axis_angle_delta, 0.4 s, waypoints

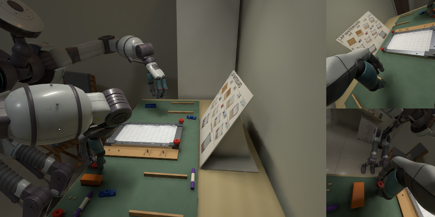R 582 -268 814, 0 0 -100, -87 50 0, 27, tips 21 34 153, 34 81 155, 9 81 155. L 704 262 906, -1 0 -100, -77 64 0, 28, tips 22 -34 153, 34 -82 154, 9 -82 154. Base. Camera 933 -871 1242, -16 93 -34, 99 16 -4

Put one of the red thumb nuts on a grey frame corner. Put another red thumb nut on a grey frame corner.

right position: 0.0 0.0 -0.2; rotation: 0.10 -0.96 -0.27 0.1; gripper: 2.2; thumb: 0.0 0.4 0.0; index: 0.0 -0.4 0.0; middle: 0.0 -0.4 0.0
left position: 0.0 0.0 0.0; gripper: 2.8; thumb: 0.0 0.0 0.0; index: 0.0 0.0 0.1; middle: 0.0 -0.1 0.0
